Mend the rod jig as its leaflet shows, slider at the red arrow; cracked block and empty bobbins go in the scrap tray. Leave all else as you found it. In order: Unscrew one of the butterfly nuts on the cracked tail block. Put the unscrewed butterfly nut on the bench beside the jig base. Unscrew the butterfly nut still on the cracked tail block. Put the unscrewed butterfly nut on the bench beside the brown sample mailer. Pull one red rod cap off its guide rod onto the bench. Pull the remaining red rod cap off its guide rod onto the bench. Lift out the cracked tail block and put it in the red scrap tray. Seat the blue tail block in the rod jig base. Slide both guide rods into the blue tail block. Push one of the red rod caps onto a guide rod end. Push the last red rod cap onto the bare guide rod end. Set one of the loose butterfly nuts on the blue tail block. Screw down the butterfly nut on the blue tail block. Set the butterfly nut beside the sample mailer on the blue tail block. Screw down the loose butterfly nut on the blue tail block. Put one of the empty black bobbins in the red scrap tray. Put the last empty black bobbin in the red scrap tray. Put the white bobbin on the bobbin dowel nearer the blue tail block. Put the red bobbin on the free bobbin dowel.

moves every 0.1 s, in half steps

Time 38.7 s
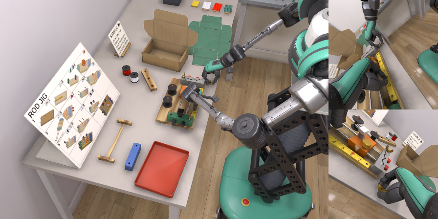C549 R563788548500600500404500528014t515531625i525560626m506560625r490543556l478542551e655716588 L540781498499600500473500404000t514460624i517449625m506456568r490459561l479460555e573711407

Rt500492500i499510500m500510500r500499502l500500503
Rt500494500m500508500r500500505l500499504
Rr500499504l501497504
Rr500499507l501498505
hold
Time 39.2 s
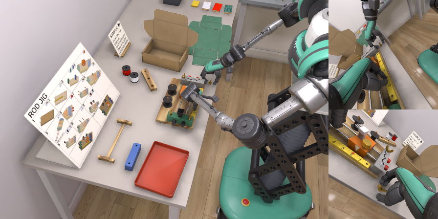C549 R563788548500600500404500528030t515524625i524569626m506569625r490541563l478539558e655716588 L540781498499600500473500404000t514460624i517449625m506456568r490459561l479460555e573711407

hold
Rr500500502l500500501
R497498501
R497482501
R494460499
R481440498500502500500
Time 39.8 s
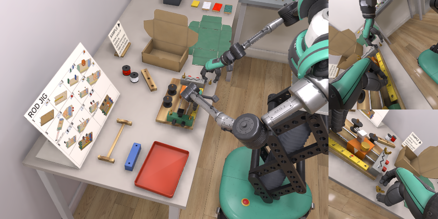C549 R562783548500600500404500528030t515524625i524569626m506569625r490541566l478539559e655715589 L540781498499600500473500404000t514460624i517449625m506456568r490459561l479460555e573711407

R465424496
R452418494500502500500
R443424495501504498500
R425450491500504500500e435506480
R411478489500504500500
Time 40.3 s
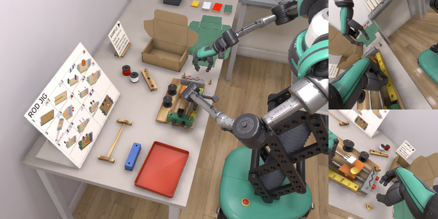C549 R549765547500600500405500530030t515524625i524569626m506569625r490541566l478539559e644715588 L540781498499600500473500404000t514460624i517449625m506456568r490459561l479460555e573711407

R404504491500504500500
R408518490
R432532492500502500500
R460540496
R483538499
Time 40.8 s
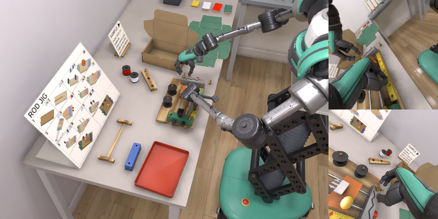C549 R529769545501600500405501533030t515524625i524569626m506569625r490541566l478539559e628718576 L540781498500600500473500404000t514460624i517449625m506456568r490459561l479460555e573711407

R496528500
R499516502
R500506500
hold
hold
Rt500505500i500495500m500497500
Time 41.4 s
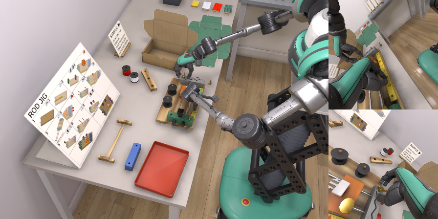C549 R528773545500600500406500533030t515524625i524569626m506569625r490541566l478539559e628719575 L540781498499600500473500404000t514460624i517449625m506456568r490459561l479460555e573711407

Rt500507500i500493500m500495500
Ri500492500m500495500
Rt500506500i500492500m500495500
Rt500506500i500492500m500495500
Rt500503500i500492499m500495500
